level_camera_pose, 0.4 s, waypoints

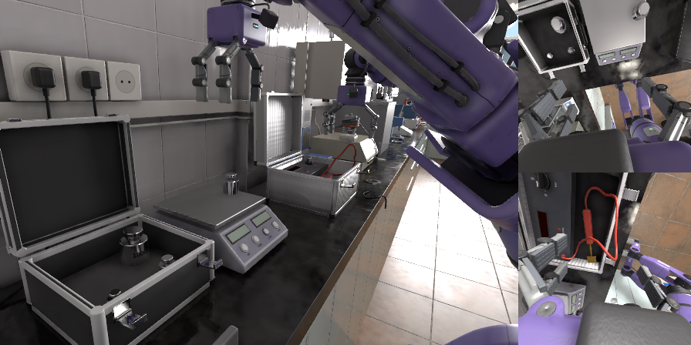R 310 137 990, 0 100 0, 85 0 -52, 128. L -44 24 601, 0 100 0, 52 0 85, 128. Camera 390, 1 27 96, 100 -4 0
R578534498500600500585500448128 L489506400500600500552500585128

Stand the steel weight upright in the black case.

L487518420500600500552500585081
